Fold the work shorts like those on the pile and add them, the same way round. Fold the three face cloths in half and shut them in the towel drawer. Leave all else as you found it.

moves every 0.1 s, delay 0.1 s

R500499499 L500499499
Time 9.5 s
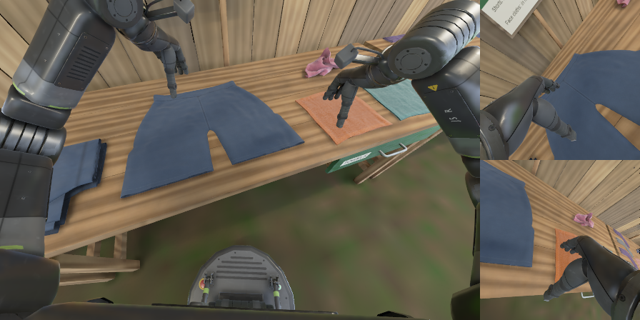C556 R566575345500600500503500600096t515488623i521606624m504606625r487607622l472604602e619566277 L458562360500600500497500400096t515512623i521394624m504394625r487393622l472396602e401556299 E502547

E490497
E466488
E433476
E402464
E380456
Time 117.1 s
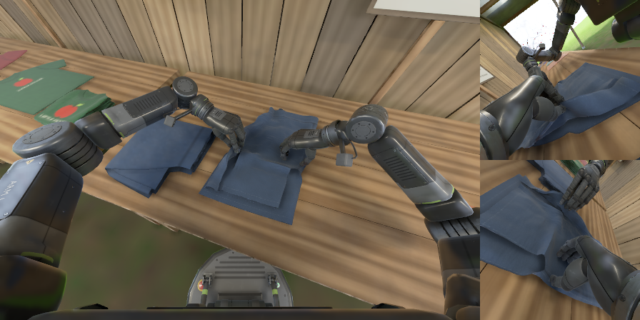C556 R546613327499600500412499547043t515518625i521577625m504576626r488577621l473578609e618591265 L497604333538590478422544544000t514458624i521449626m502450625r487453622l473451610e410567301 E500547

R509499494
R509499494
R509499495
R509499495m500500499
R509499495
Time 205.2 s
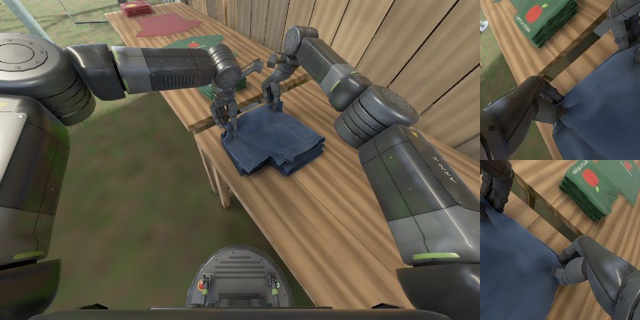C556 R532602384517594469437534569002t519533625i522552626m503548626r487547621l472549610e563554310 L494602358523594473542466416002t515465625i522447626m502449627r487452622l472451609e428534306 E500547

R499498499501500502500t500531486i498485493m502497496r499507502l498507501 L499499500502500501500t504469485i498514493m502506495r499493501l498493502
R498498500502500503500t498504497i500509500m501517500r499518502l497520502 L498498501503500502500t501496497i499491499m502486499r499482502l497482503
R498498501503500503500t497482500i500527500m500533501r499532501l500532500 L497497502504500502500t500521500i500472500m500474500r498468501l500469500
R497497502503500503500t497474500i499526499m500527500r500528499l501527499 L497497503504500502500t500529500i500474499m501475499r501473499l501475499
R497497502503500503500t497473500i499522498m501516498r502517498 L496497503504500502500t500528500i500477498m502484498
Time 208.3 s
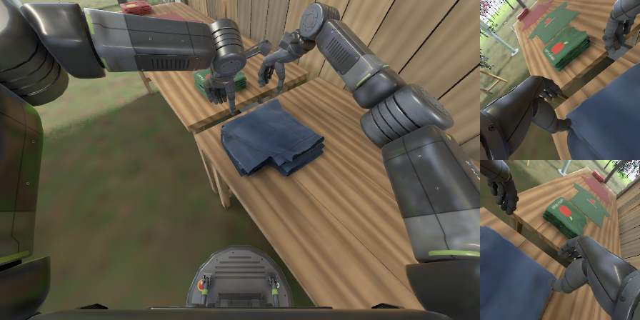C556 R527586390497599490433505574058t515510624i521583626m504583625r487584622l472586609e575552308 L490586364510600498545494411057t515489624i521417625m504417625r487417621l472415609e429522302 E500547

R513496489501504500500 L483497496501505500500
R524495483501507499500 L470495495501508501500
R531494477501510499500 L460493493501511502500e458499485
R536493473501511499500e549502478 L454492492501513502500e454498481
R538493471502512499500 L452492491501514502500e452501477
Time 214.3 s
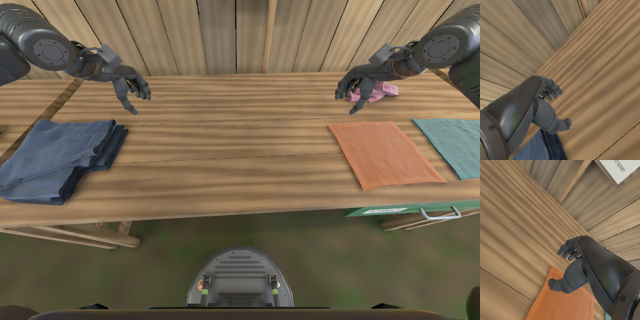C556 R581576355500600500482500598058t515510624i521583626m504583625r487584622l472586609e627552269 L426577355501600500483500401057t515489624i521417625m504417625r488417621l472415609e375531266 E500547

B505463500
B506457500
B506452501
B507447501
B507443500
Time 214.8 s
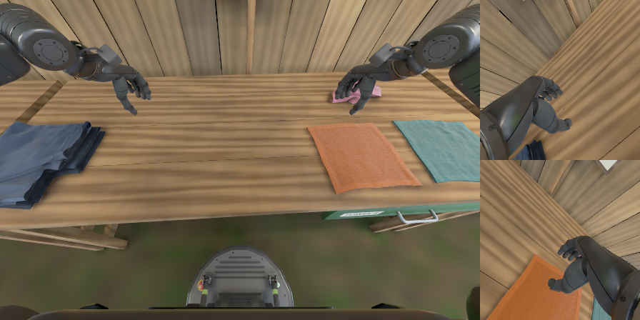C556 R580576355500600500482500598058t515510624i521583626m504583625r487584622l472586609e625552269 L425577355501600500483500401057t515489624i521417625m504417625r488417621l472415609e373531266 E500547

B508439500
B508436501
B509434501
B509431500
B509431500
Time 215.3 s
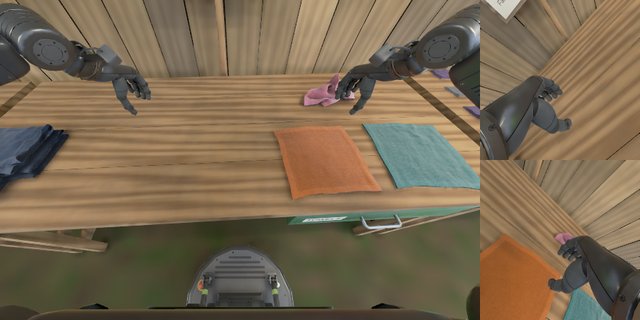C556 R580576355500600500482500598058t515510624i521583626m504583625r487584622l472586609e624552269 L425577355500600500483500401057t515489624i521417625m504417625r488417621l472415609e371531265 E500547

B509430501
B509430501
B508432500
B508434500
B509436501
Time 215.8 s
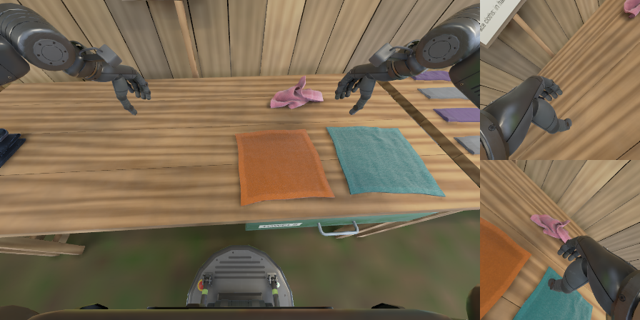C556 R580577355500600500482500598058t515510624i521583626m504583625r487584622l472586609e624552269 L425577354500600500483500401057t515489624i521417625m504417625r488417621l472415609e371531265 E500547

B508438501
B507442500
B507445500
B507450500
B506456501
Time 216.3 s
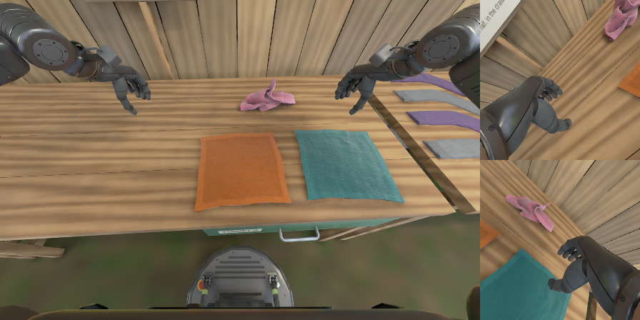C556 R580577355499600500482500598058t515510624i521583626m504583625r487584622l472586609e624552269 L425577354500600500483500401057t515489624i521417625m504417625r488417621l472415609e372531265 E500547

B505462501
B504468500
B503473500
B503480500
B502486500
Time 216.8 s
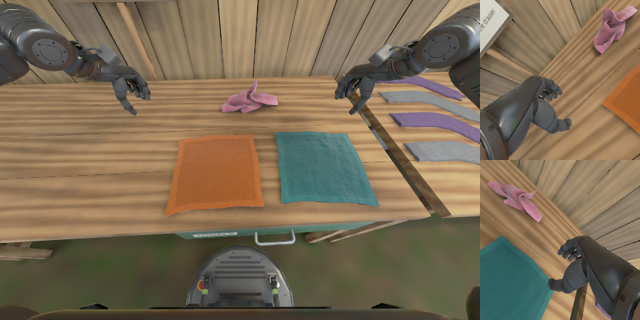C556 R580577355499600500482500598058t515510624i521583626m504583625r487584622l472586609e626552269 L425577354500600500483500401057t515489624i521417625m504417625r488417621l472415609e373532265 E500547

B501493500
hold
hold
hold
hold
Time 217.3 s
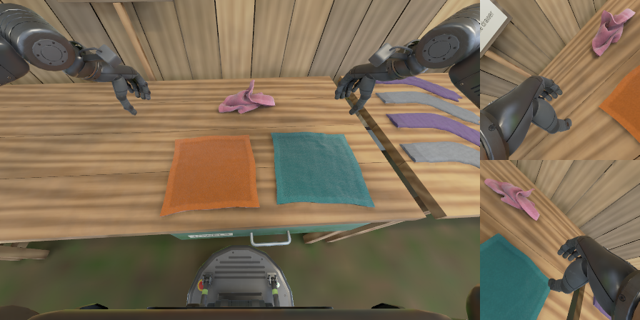C556 R580576355500600500482500598058t515510624i521583626m504583625r487584622l472586609e628552269 L425577354500600500483500401057t515489624i521417625m504417625r488417621l472415609e375532266 E500547

hold
B501501500
B504509501
B510522503
B516536505
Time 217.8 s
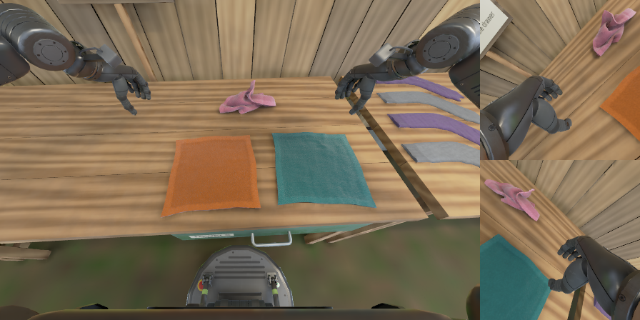C556 R580577355499600500482500598058t515510624i521583626m504583625r487584622l472586609e627552269 L425576355500600500483500401057t515489624i521417625m504417625r488417621l472415609e374532266 E500547

B521546507
B523550508
B521548507
B518542506
B513529504
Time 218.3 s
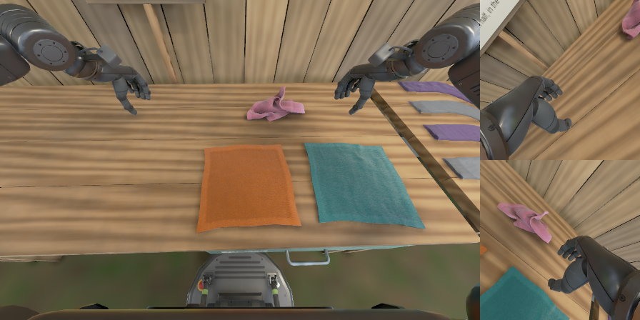C556 R580577355500600500482500598058t515510624i521583626m504583625r487584622l472586609e631552267 L425578354501600500483500401057t515489624i521417625m504417625r488417621l472415609e378531264 E500547

B507515502
hold
hold
hold
hold
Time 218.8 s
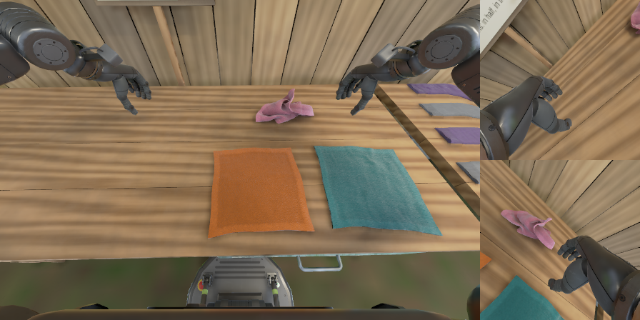C556 R581577355499600500482500598058t515510624i521583626m504583625r487584622l472586609e627552269 L426576354500600500483500401057t515489624i521417625m504417625r488417621l472415609e374531266 E500547

hold
hold
hold
hold
hold
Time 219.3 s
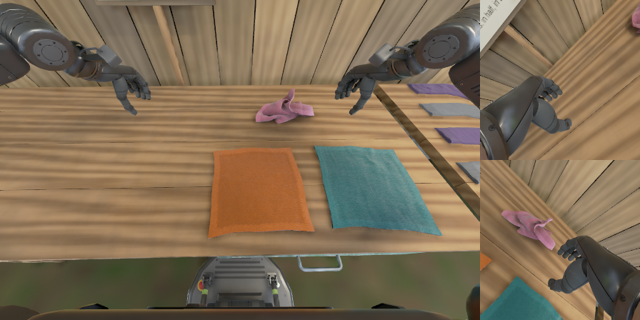C556 R580577355500600500482500598058t515510624i521583626m504583625r487584622l472586609e628552269 L425577354500600500483500401057t515489624i521417625m504417625r488417621l472415609e375531266 E500547

hold
R499499500t500501500l500498500
R497498504501496499500t500503500i500499500r500497500l500497500
R494498509501492498500t500511499i500495499m500497500
R491497515502488497500t500502500i500499500m500500501
R489497519502486496500t500510499i500495500m500496500
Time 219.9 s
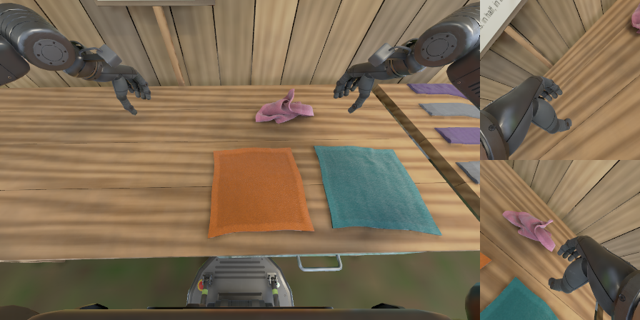C556 R579576358501600501475499597050t515516624i521580625m504582625r487581622l472583609e626553272 L425577355500600500483500401057t515489624i521417625m504417625r488417621l472415609e375531266 E500547

R487497520502484496500t500496500i501500500m500498500
R486497520502484496500
R486497520503484496500t500494501i500502500
R487498520503484495500
R487499519503484495500
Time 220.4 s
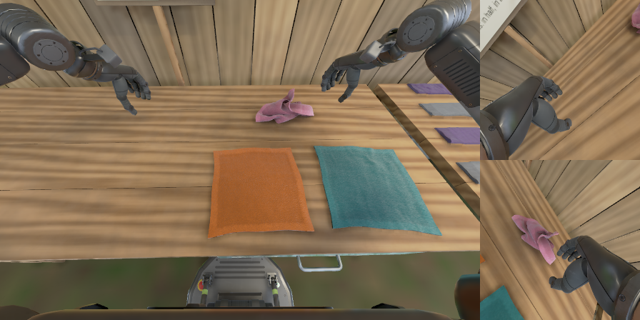C556 R573576367507600505452499588051t515514624i521580625m504580625r487581622l472583609e620553280 L425577354500600500483500401057t515489624i521417625m504417625r488417621l472415609e375531266 E500547

R486499519503483496500
R485498519503484496500
R485499519503484496500
R485500518503484497500
R485503518504484498500
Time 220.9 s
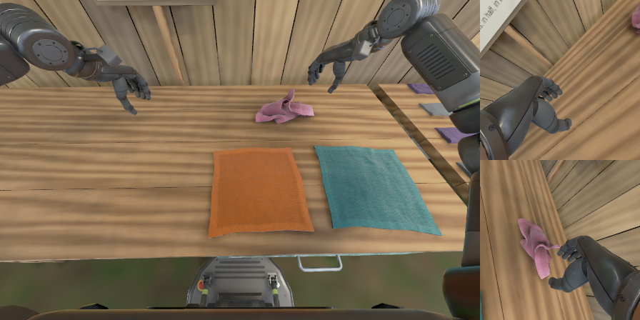C556 R566575377512599512430500571052t515513625i521581625m504580625r487581622l472583609e611552290 L425577354500600500483500401057t515489624i521417625m504417625r488417621l472415609e375531266 E500547

R485505518505484498500
R484508518505484498500
R484509518504484497500
R484510517504484497500
R484510516504484498500
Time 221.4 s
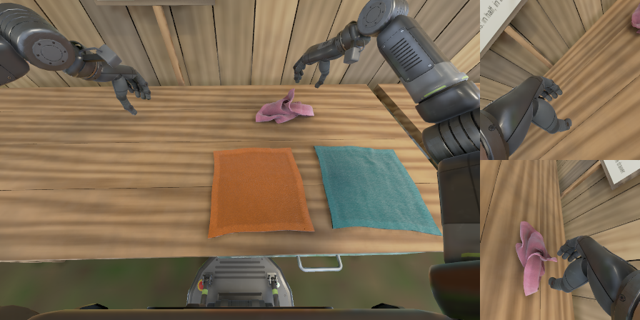C556 R558579387511597522413499549052t515513625i521581625m504580625r487581622l472583609e600554298 L425577354500600500483500401057t515489624i521417625m504417625r488417621l472415609e375531265 E500547

R486510514504486498500
R489508511503489499500
R492505508502492499500
R496502504
hold
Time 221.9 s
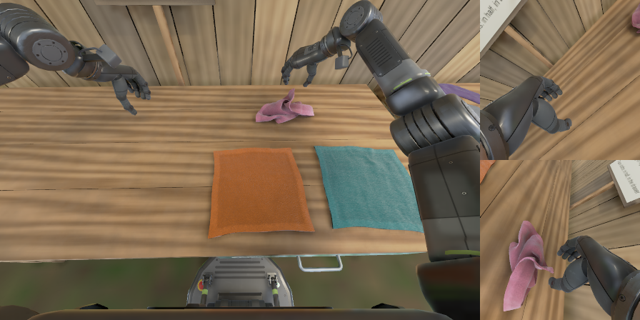C556 R551584395508595529404500528052t515513625i521581625m504580625r487581622l472583609e588554304 L425577354500600500483500401057t515489624i521417625m504417625r488417621l472415609e375531265 E500547

R501499499501500500500
hold
hold
R501504500
R502510501
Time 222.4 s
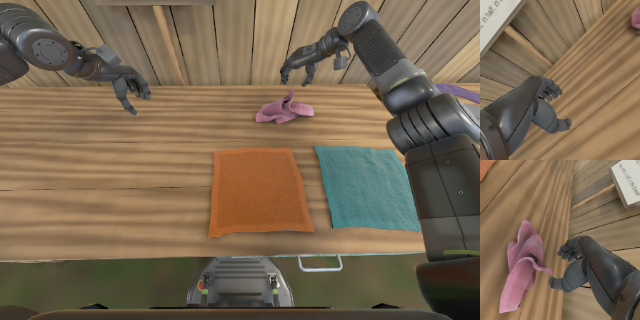C556 R551584395508595530404500527052t515513625i521581625m504580625r487581622l472583609e588554304 L425577354500600500483500401057t515489624i521417625m504417625r488417621l472415609e375531265 E500547

R503517502
R504520503e497505501
R504520503
R503517503
R502514501
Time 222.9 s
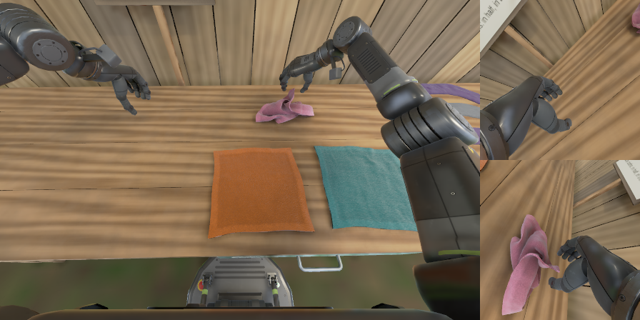C556 R553592397509595530404500527052t515513625i521581625m504580625r487581622l472583609e587557304 L425577354500600500483500401057t515489624i521417625m504417625r488417621l472415609e375531265 E500547

R502511501
hold
R501502499
R501499499
hold
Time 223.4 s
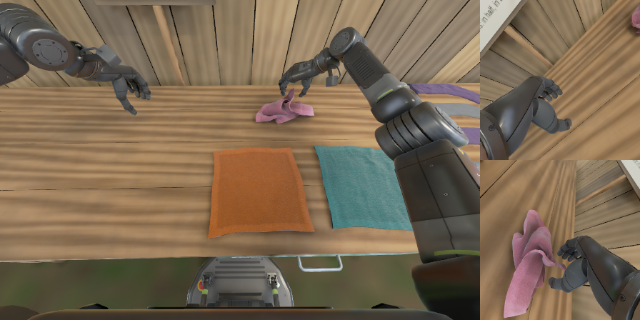C556 R553597398508595530404500527052t515513625i521581625m504580625r487581622l472583609e586559304 L425577354500600500483500401057t515489624i521417625m504417625r488417621l472415609e375531265 E500547

hold
R500498499500499500500t500506500i500495500m500495500r500495500l500494500
hold
Ri500495500m500495500r500495500l500494500
R501498498t500505500i500495500m500495500r500495500l500494500
Rt500504500i500495500m500495500r500495500l500494500
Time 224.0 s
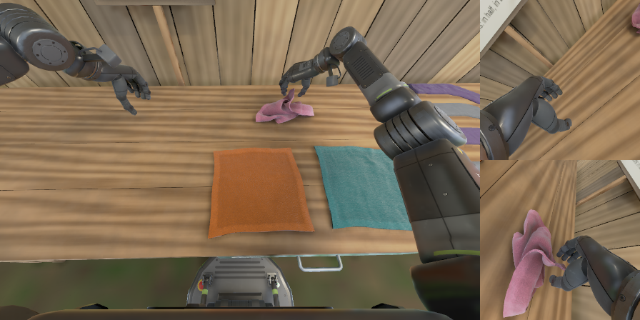C556 R553597398508595530404500527043t515518625i521576625m504575625r487576622l472577609e585558305 L425577354500600500483500401057t515489624i521417625m504417625r488417621l472415609e375531265 E500547

Rt500504500i500495500m500495500r500495500l500494500
Rt500505500i500495500m500495500r500495500l500495500
R500499499t500505500i500495500m500495500r500495500l500495500
Rt500505500i500495500m500495500r500495500l500495500
Rt500505500i500495500m500495500r500495500l500495500
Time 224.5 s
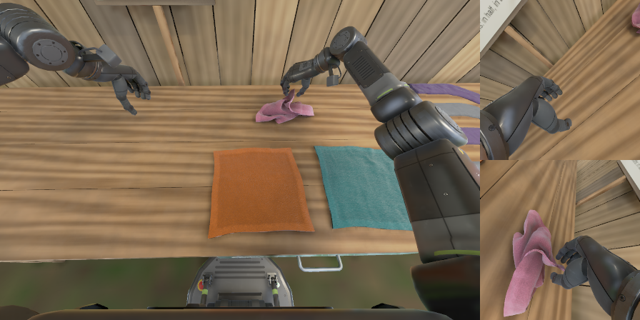C556 R553597398508595530404500527028t515525625i521568625m504568625r487568622l472568609e586558305 L425577354500600500483500401057t515489624i521417625m504417625r488417621l472415609e375531265 E500547

Rt500505500i500495500m500495500r500495500l500495500
Rt500505500i500495500m500495500r500495500l500495500
Rt500506500i500495500m500495500r500495500l500495500
Rt500506500i500495500m500495500r500495500l500495500
Rt500506500i500494500m500495500r500495500l501495500
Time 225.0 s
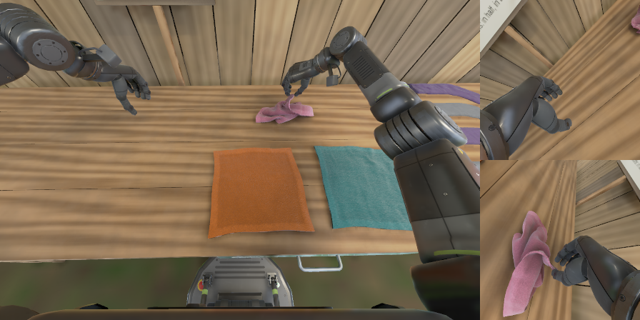C556 R553597398508595530404500527013t515532625i521561626m504560625r487561622l472560609e585558305 L425577354500600500483500401057t515489624i521417625m504417625r488417621l472415609e375531265 E500547

Rt500506500i500494500m500495500r500495500l501495500
Rt500506500i500494500m500495500r500495500l500496500
Rm500497500r500495500
Rt500511496i500493498m500497499l500499500
Rt502524489i499486494m501493497
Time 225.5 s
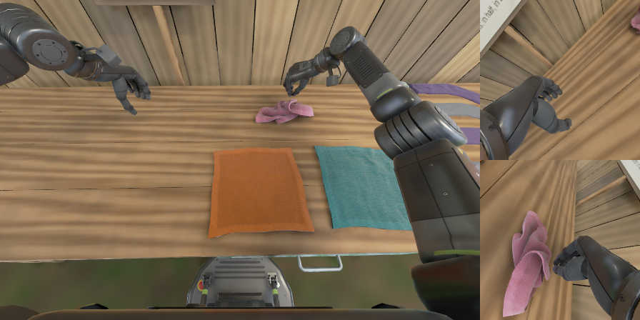C556 R553597398508595530404500527000t515540625i521553626m504553625r487553622l472553609e585558305 L425577354500600500483500401057t515489624i521417625m504417625r488417621l472415609e375531265 E500547

Rt503528486i499484493m501492496
Rt502517493i499489495m500496498
Rt501506498i498494498m500499500
R500493498500501500500t500497501i496501500m499500500
R500482498499503500500t501497500
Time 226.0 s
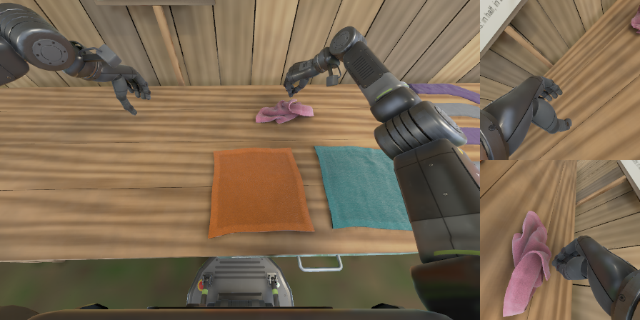C556 R553597398508595530404500527000t514548622i523550625m504551625r487551622l472553609e585558305 L425577354500600500483500401057t515489624i521417625m504417625r488417621l472415609e375531265 E500547

R498469497498506501500t501498500
R496459494497508502500i500498500
R494453492496510502500
R492451490496512503500
R489454486497513503500
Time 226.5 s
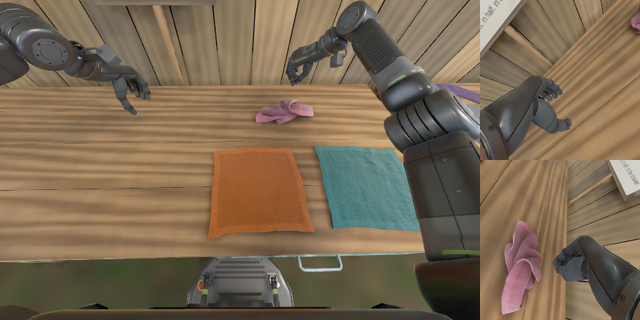C556 R551580396510597524408500539000t513545623i522552626m503551625r487551622l472553609e587550304 L425577354500600500483500401057t515489624i521417625m504417625r488417621l472415609e375531265 E500547

R487456482498514504500i500499499e513482494
R484459479498514505500e514483492
R483461476498514505500
R481463473498514505500t501500499i500501500
R480465472498514504500
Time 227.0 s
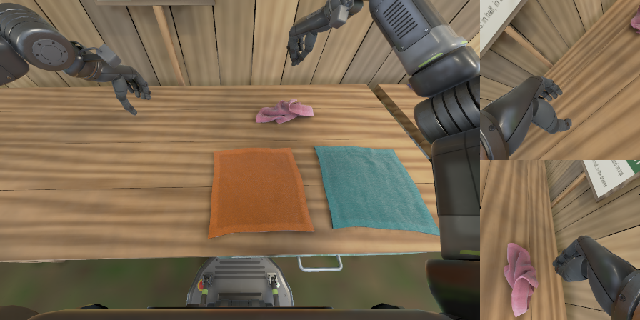C556 R544561387508598519418495557000t513544623i522550625m503551625r487551622l472553609e592543302 L425577354500600500483500401057t515489624i521417625m504417625r488417621l472415609e375531265 E500547

R479466471498513504500
R478467470498513505500i501502500
R479467471498513505500t501501499
R481466471498513505500
R481465471499514504500t500501500e497476495
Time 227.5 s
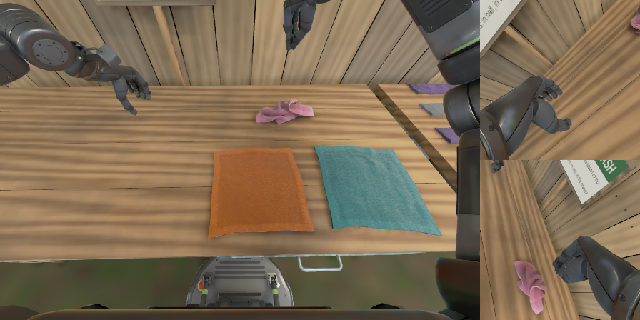C556 R534544373504599515434492575000t513543622i522549625m503551625r487551622l472553609e595536299 L425577354500600500483500401057t515489624i521417625m504417625r488417621l472415609e375531266 E500547

R482465470500514504500
R482465469501515504500
R482466469501515505500
R482465469501515505500m501499500
R483465468501515504500
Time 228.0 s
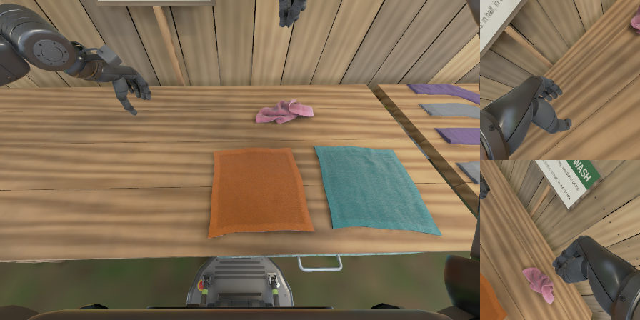C556 R524528359500599514455487588000t513542622i522549625m503551625r487551622l472553609e593524297 L425577354500600500483500401057t515489624i521417625m504417625r488417621l472415609e375531266 E500547

R484467469501514504500
R486471471502513503500
R488475475501511503500
R491480479501509502500
R495487487500505502500
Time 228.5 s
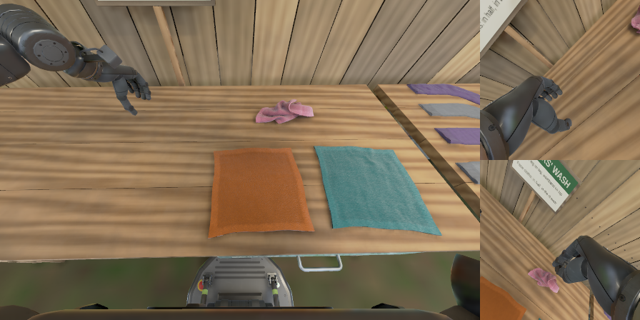C556 R516513345498598517478483596000t513542622i522549625m504551625r487551622l472553609e587512294 L425577355500600500483500401057t515489624i521417625m504417625r488417621l472415609e375531266 E500547

R498494493500502501500i501503501
Re500496497
R501499499
Ri500502500
R502499500t500500499i500503501
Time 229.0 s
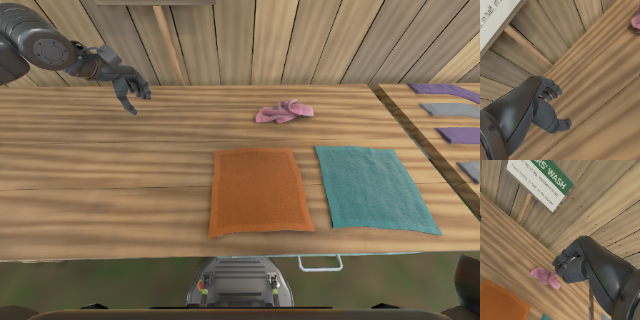C556 R514509342497598517482482597000t513543622i523550626m504551625r487551622l472553609e585509292 L425577354500600500483500401057t515489624i521417625m504417625r488417621l472415609e375531266 E500547

R507506506500497499500t500493501i501508502m500506501r500507501l499506501
R514513514500494498500t500480502i501520502m500515501r500514501l498514502
R521522522499491498500t500473502i500523501m500525501r500524500l499522501
R525527528498489497500i500521499m500519499l501521499
R526530529498488497500i499514498m500513499
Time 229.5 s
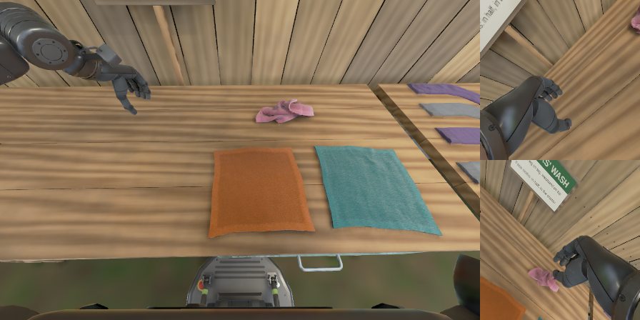C556 R520516349498599516473484595033t513521624i523570628m504570626r487569623l471571611e591516294 L425577354500600500483500401057t515489624i521417625m504417625r488417621l472415609e375531266 E500547

R525531528499487496500t501496499i499506498r500506499
R524533527499487496500t501499500
R524534527499487497500t501500500i499500500
R524535527499487497500
R524536526499488496500e508521502
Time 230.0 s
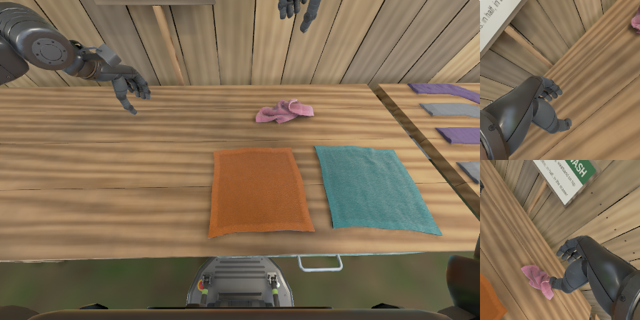C556 R530531361501599513454489588049t514515624i522579625m504578625r487578621l472580609e596527296 L425577354500600500483500401057t515489624i521417625m504417625r488417621l472415609e375531266 E500547

R522537525499488496500t501501500e506520502
R521538524499487496500i499499499e505520501
R520540523500487496500
R520539522502487495500
R519541520503488495500
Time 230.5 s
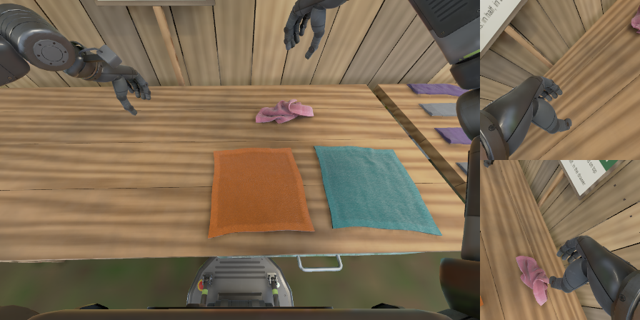C556 R541550375505599512435494576047t515516624i521577625m504578625r487578621l472580609e599538297 L425577354500600500483500401057t515489624i521417625m504417625r488417621l472415609e375531266 E500547

R519542519503488495500
R518542518502488496500
R516542517502488496500
R514540515502488496500
R512537513502490496500
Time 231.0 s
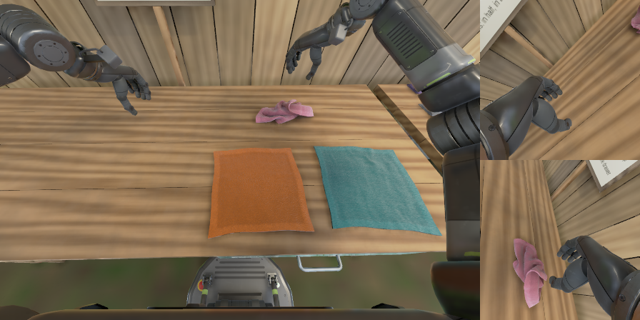C556 R550571385509598517421497561047t515516624i521577625m504578625r487578621l472580609e599549298 L425577354500600500483500401057t515489624i521417625m504417625r488417621l472415609e375531266 E500547

R510529510502492497500
R507522507502494497500
R505511503
R502503500
hold
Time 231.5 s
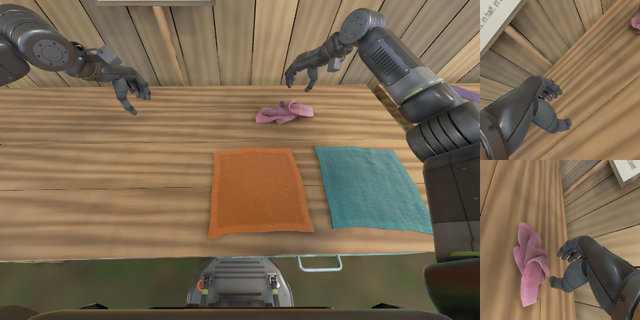C556 R554585390512597521413500550047t515516624i521577625m504578625r487578621l472580609e597555299 L425577354500600500483500401057t515489624i521417625m504417625r488417621l472415609e375531265 E500547

R500499499
hold
hold
R504499499500500503500t500505500i500496500m500495500r500495500l500496500
R508500500501500505500
R512502501502501508500e509507494
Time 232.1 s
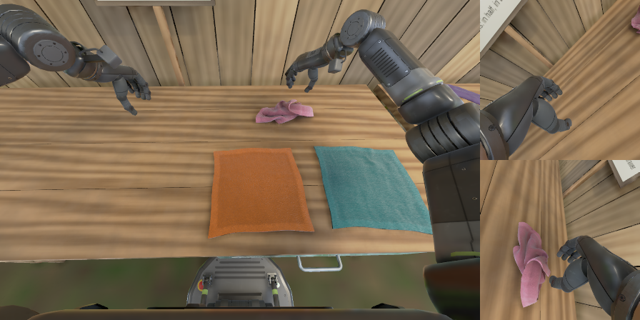C556 R555586390509597522413497550041t515519624i521575625m504574625r487575621l472577609e598556299 L425577354500600500483500401057t515489624i521417625m504417625r488417621l472415609e375531266 E500547

R513505501503502510500t501507499i500497500e512509493
R511508502503502511500t500500501i500499500
R509511503503502511500t500505500i500498500m500498500
R506512503503502510500t500498501i500501501m499500500
R505515503503502510500m500501500
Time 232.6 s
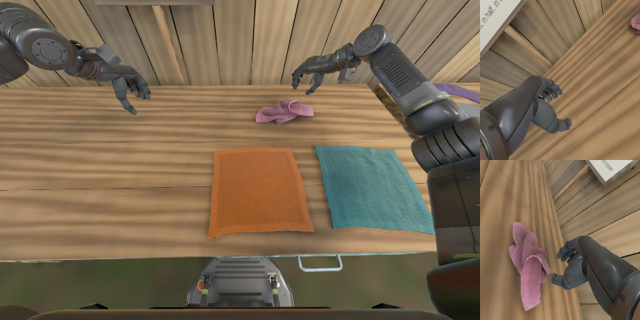C556 R559589392494597526417481552034t515523624i521572625m504572625r487574621l472576609e602560296 L425577354500600500483500401057t515489624i521417625m504417625r488417621l472415609e375531265 E500547

R504516503503502511500t500497500m500501500
R503518504503502510500
R500519504502502507500
R496520504501501504500
R494517503501500502500
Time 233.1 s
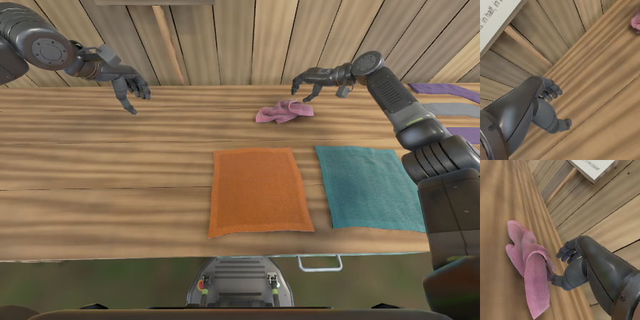C556 R560598394481593530422467554038t515521624i521573626m504573625r487574621l472576609e603569293 L425577354500600500483500401057t515489624i521417625m504417625r488417621l472415609e375531265 E500547

R495513503
R497507501
hold
hold
hold
R500499500499501499500t500505500i500493500m500495500r500495500l500495500
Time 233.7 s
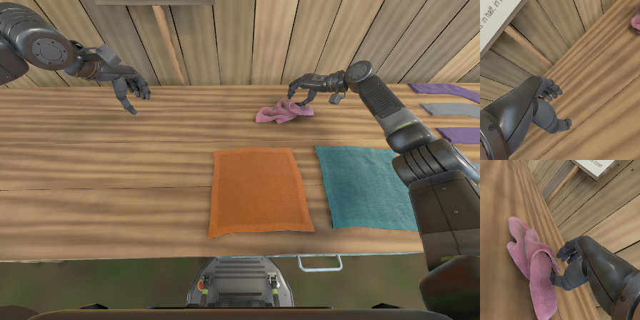C556 R558603395480593530423466553038t515520624i521573626m504573625r487574621l472576609e600573294 L425577354500600500483500401057t515489624i521417625m504417625r488417621l472415609e375531265 E500547

R499499501
R497499502498501498500t500505500i500493499m500495500r500495500l500495500
R497499503498502497500t500504500m500495500r500495500l500495500
R498500503498503496500t500501500m500499500r500495500l500494500
R498500502498503496500t500507498i500495499m500498499r500493500l501493500
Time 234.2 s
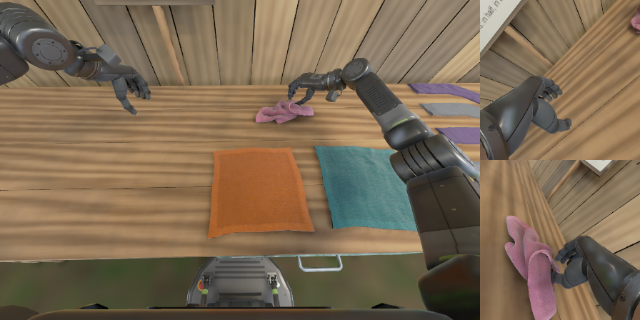C556 R557603397484595528423470556025t515526624i521565625m504566625r487567621l472569609e599571296 L425577354500600500483500401057t515489624i521417625m504417625r488417621l472415609e375531265 E500547

R498501502498502496500t500502500i500499500m500499500r500499500l501499500
R498502501498502497500t500506499i500499500m500498500r500497500l500497500
R499505500t501512497i500496499m500496499l500498500
R499507500t500501500i500501500m500499500r501500500l500499500
R499508500t499495502i500502501r500504500l500504500
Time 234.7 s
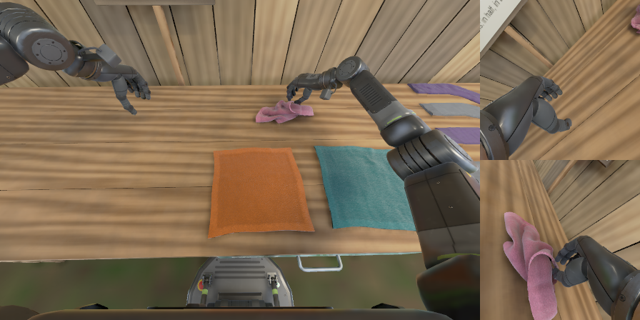C556 R556605398489596526423476559011t516536622i521561624m504563624r487561621l472563609e597569297 L425577354500600500483500401057t515489624i521417625m504417625r488417621l472415609e375531265 E500547

R500506500500500500500t499492502m500502501r500504500l500504500
R500503499
hold
hold
hold
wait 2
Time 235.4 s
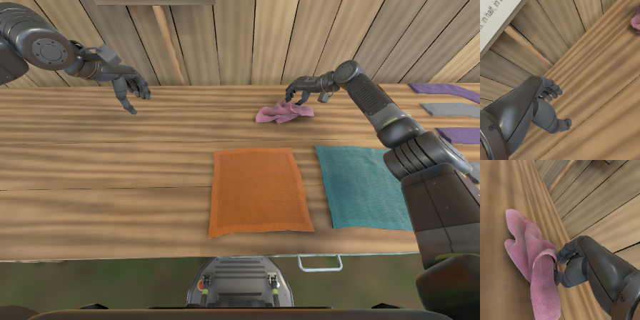C556 R556608398489596526423476559020t515529624i521565626m504565625r488565621l472567609e596571297 L425577354500600500483500401057t515489624i521417625m504417625r488417621l472415609e375531265 E500547

R501500499t500505500i500494500m500495500r500495500l500495500
hold
Ri500494500m500495500r500495500l500495500
Rt500504501i500493500m500495500r500495500l500495500
Rt500504500i500493499m500495500r500495500l500495500
Rt500505500i500493499m500495500r500495500l500495500
